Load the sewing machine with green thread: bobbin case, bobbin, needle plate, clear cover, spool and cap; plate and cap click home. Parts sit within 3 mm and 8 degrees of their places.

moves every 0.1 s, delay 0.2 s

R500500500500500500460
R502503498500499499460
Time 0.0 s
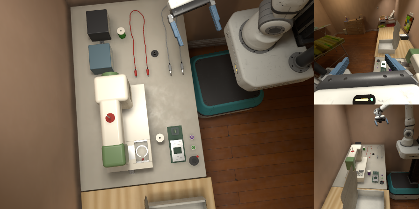C580 R532675332537535414407507463110e592612372

R506507495501498499460
R511517492502495499460
R518529490504492500466
R520540491507488504500
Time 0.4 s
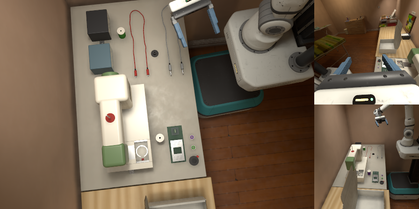C580 R534678331539535415408509461089e591612372

R520548496509485509500
R518552504510482514500
R514553510511479518500
R510551515510476520500
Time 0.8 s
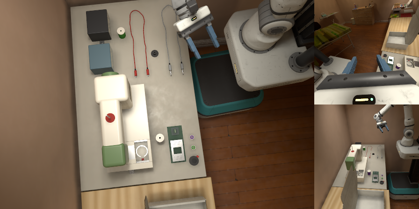C580 R542696328551547428416506445060e587613371

R507549518509473521500
R503546521508471521500
R500541522507470520500
R496537521506469519500
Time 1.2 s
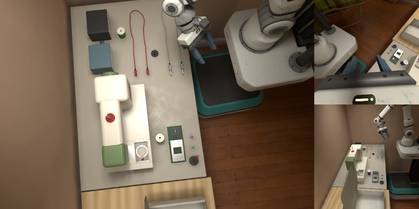C580 R546718334554571456442494419060e583614368

R493534520505467518500
R490531518503466517500
R487527515502465516500
R484524512502464515500
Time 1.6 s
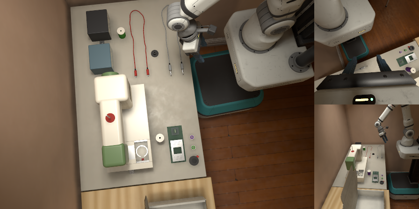C580 R543735344544589489494491401060e579615364

R481522508502463514500
R479520504501462513500
R478518499500461512500
R477516494500460511500
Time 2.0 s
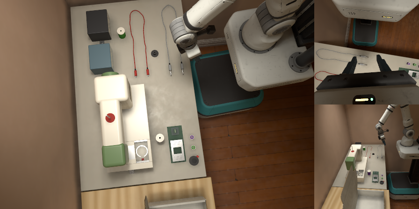C580 R536744348527596509542496409060e577616361

R477515489500460510500
R477514484499460509500
R477512479499460508500
R479511474499460508500
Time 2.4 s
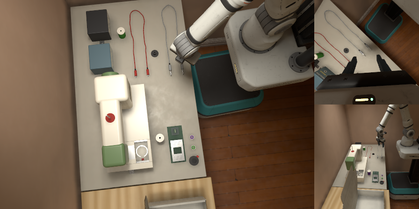C580 R525751343501598518589507455060e573618355

R481511469499459508500
R483511465498459507500
R485510461498459506500
R488509456498459507500
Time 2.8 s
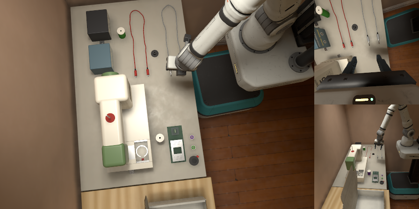C580 R517756330481598511598518513060e570620349

R492509453497459507500
R496509450497459506500
R499509449497459506500
R502508447497459506500
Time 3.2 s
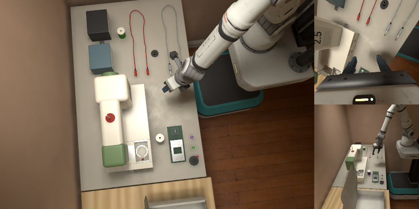C580 R513760313471595495575526560060e568623343

R505507446496459506500
R508507446495459506500
R510507447494460507500
R512506448494460507500
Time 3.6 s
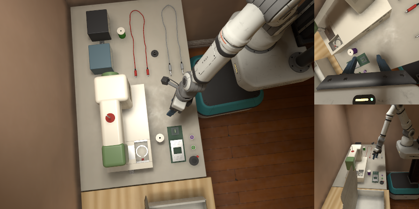C580 R515763290471592473524534591060e565627335

R513505449493461508500
R515504451493461508500
R516503453492461508500
R517502457491461508500
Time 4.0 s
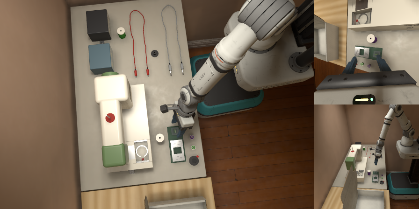C580 R521766268484586452466541585060e562633327

R518502461490462508500
R519502465490462508500
R519502468490462509500
R519502473489462509500
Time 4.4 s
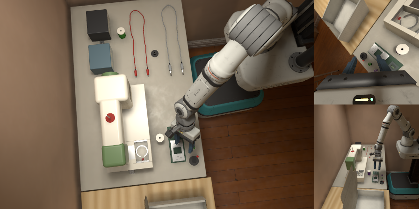C580 R530767248509578438418541540060e557642318

R519502479488462508500
R518502484488463507500
R517503489488463507500
R516505494488463507500
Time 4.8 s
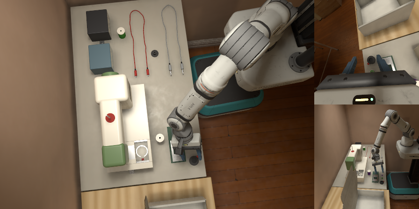C580 R537768240532571437406533490060e554648314

R515506498487463507500
R511510502487463506500
R506514504488463505500
R499523503489466504500
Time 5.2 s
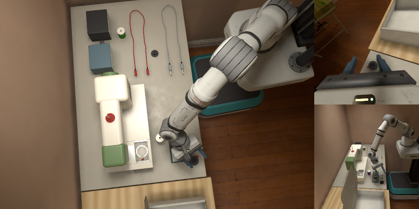C580 R544771237556566449424516437060e550657309

R492533499490472503500
R493536497493481502500
R498531496497491501500
R502520497500497500500
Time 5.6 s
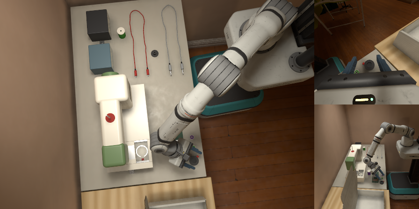C580 R543782238571563470460501408060e544674302

R502511498
R501504499
R501501500
hold
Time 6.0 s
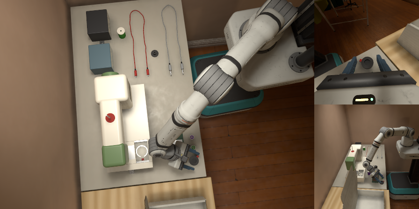C580 R543790237573563473465500406060e542684299

hold
R500500500500500500493
R502505499500501500500
R504510498
R504512499500501499500
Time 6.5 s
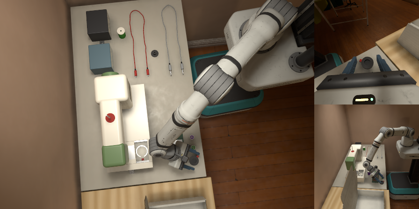C580 R543790237573563473465500406060e542684299

R502510499
R501508500
R501505500
hold
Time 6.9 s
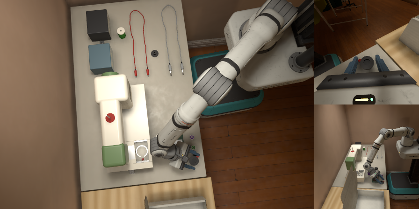C580 R544795236573562472464500407053e542688298

R500500500
hold
hold
R500500500500500500485
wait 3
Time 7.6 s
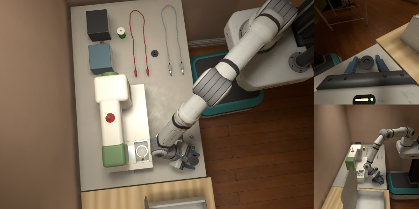C580 R545796236573562472464500407053e542689297

hold
hold
R500499500500500500497
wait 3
R500494500500500500495
R500486502501502501500
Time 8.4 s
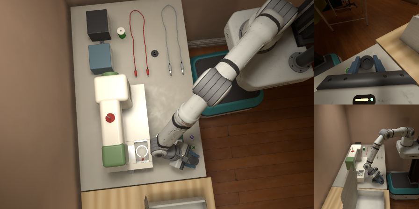C580 R545796236573562472464500407040e542689297

R498478508505506503500
R496473516511512504500
R495475527517520505500
R495480537522527507500
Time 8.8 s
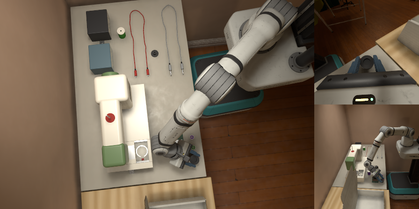C580 R544787239568567470455506411040e544677301

R494483541523531508500
R491484540521532509500
R486485537518533511500
R481485533515534512500
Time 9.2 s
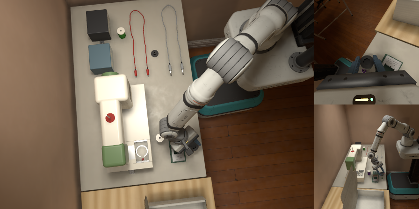C580 R541780256546583468421522443040e550654311

R475487528512534513500
R469490523509534513500
R465495516506535513500
R462497510503535514500
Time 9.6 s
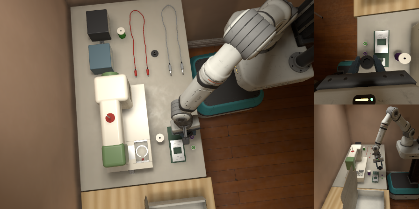C580 R532775267518593468402514487040e555643319

R461499502499535515500
R461499495497534516500
R462499486494531515500
R463497477490527515500
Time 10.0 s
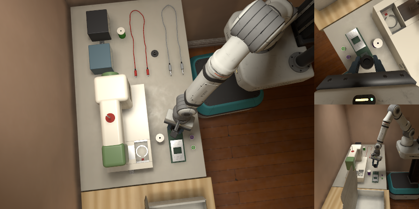C580 R514773270479593470410493543040e559638321

R463495471486524515500
R462491463483522515500
R462492461481521514500
R462494461481518513500
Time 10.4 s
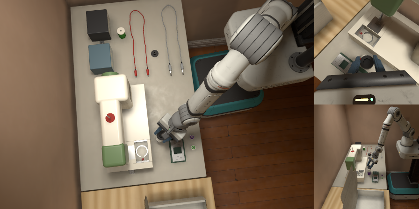C580 R501772261452582468431488572040e559642316

R465500469484514510500
R471509481490510507500
R479515492495506503500
R488516498
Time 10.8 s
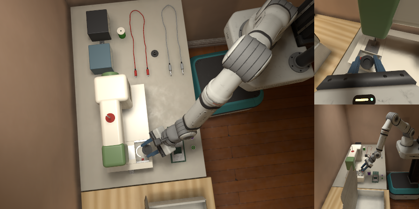C580 R486770248432565465452498588040e557652307

R495511500
R499506500
hold
hold
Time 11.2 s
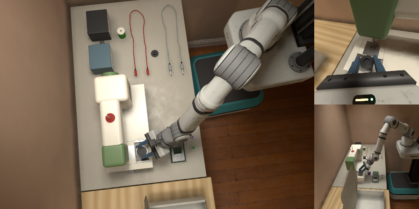C580 R481775247430563465456500590040e553659304

R501501500
R500506500
R500511500
R500513501
R500512501
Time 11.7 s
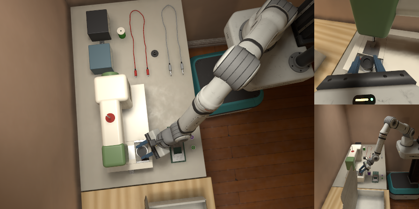C580 R481777247430563465455500589040e552661303

R500509500
R500508500
R500506500
R500505500
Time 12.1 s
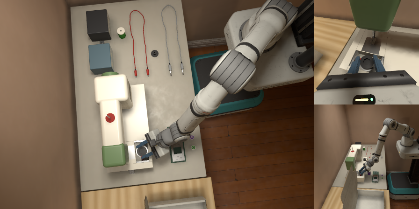C580 R481782247430563465455500590040e551664302

hold
hold
hold
R500500500500500500510
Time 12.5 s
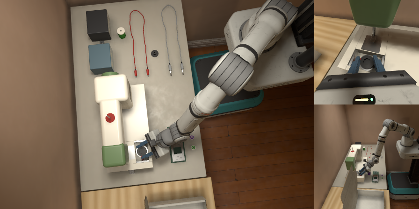C580 R481784247430562465456500590040e550666301

R500500500500500500506
hold
hold
hold
hold
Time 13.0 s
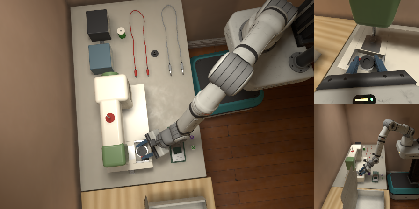C580 R481784247430562465456500590046e550666301

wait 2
R504496502
R510492505
R519483509
R528478512500500500490
R538477511
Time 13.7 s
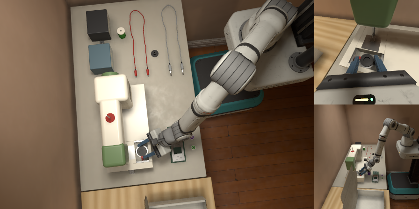C580 R484782248430562465455500590046e551664302

R545481510500500501500
R549488507500499501500
R551496504500499501500
R551504502500499501500
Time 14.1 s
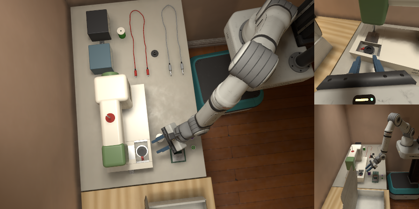C580 R503773253430562465455500589036e564651303

R551510500499498502500
R549516500
R547520499500499501500
R543524498500499501500
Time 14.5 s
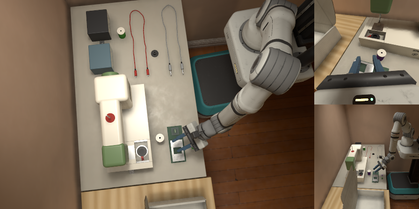C580 R525776254429560462453500588036e575652296

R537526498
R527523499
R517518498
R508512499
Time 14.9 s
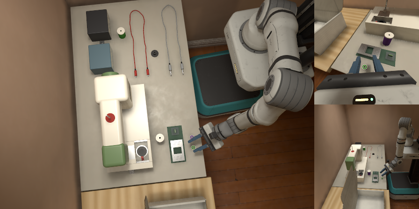C580 R540786253429559462452499588036e584658288

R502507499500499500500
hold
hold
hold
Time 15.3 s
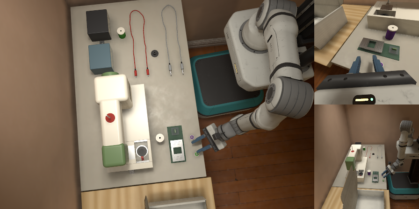C580 R543790252429559461452499587036e587664284

R501495499
R503491497499499501500
R508491489499495501500
R512495481499492502500
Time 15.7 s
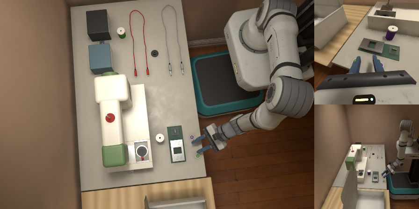C580 R543788252429558460451500587036e587662285

R511503480499492502500
R508509483499493501500
R503508490499496501500
R500504496
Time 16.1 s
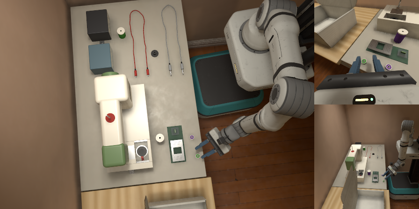C580 R547788245432556453443499582036e590663284

R500501499
hold
hold
hold
R497505497500500499497
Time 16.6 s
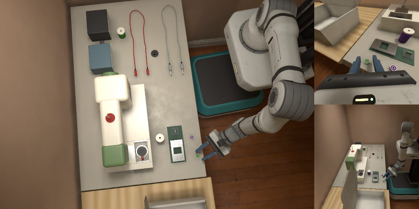C580 R548790243433556451441500581036e590666283

R494510495
R494512496
R497511498
R499507499
R500505500
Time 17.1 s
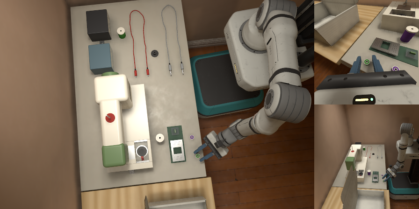C580 R546794242433556451441500581033e587670281

hold
hold
hold
R500500500500500500485
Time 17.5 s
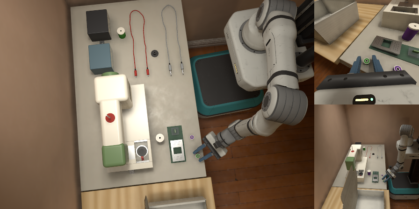C580 R546796242433556451441500581033e587671280

hold
hold
hold
hold
hold
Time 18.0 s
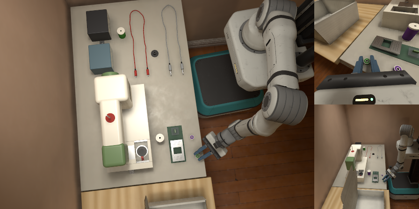C580 R546796241433556451441500581020e587671280

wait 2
R500494500500500500497
R499486501
R494476504500503500500
R487469507500507500500
R475466508500511500500
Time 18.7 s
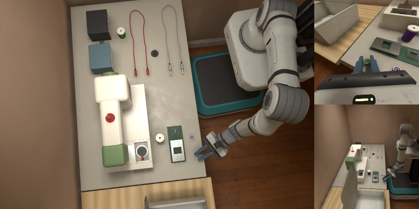C580 R546793241433556451441500581019e587668282

R463468508500514500500
R455474507500516500500
R451481506500516500500
R450487505500516501500
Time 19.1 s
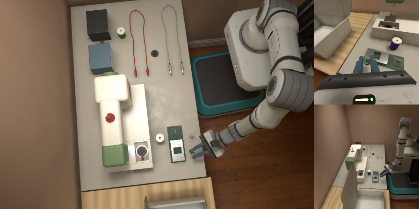C580 R533778245426556463456500590019e583656290

R448490504500515501500
R448493503500511500500
R448496503500506500500
R449500502
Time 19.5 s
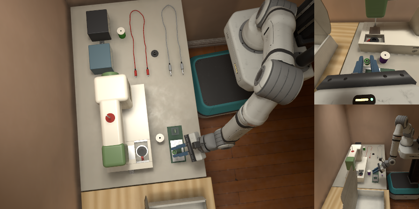C580 R514773247420556479475500597019e575656293

R451503501
R458505500
R467507500
R479507500
